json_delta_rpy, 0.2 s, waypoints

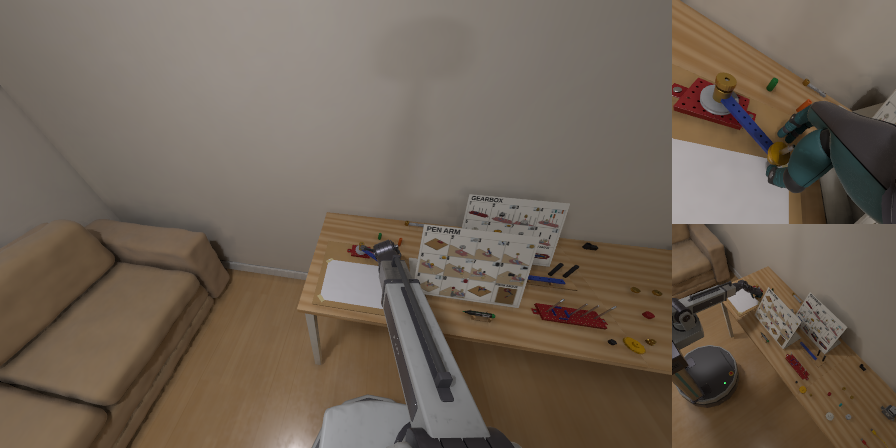R 696 72 54, 3 2 -100, 94 -35 2, 44, tips 15 18 122, 24 77 123, 7 77 123, -8 31 76, -18 32 68. Base. Camera 36 185 872, 72 11 -68, 16 -99 0

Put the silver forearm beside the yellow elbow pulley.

{"arm": {"position": {"x": -0.5, "y": 0.7, "z": 6.0}, "grip": 0.48, "thumb": {"thumb_x": -0.1, "thumb_y": 0.3, "thumb_z": 0.0}, "index": {"index_x": 0.0, "index_y": 0.5, "index_z": 0.6}, "middle": {"middle_x": 0.1, "middle_y": 0.2, "middle_z": 0.0}, "ring": {"ring_x": -0.1, "ring_y": 0.5, "ring_z": 2.0}, "little": {"little_x": 0.0, "little_y": 1.0, "little_z": 2.0}}, "base": {"forward": -0.1, "left": 0.1, "turn_left": 0.0}}
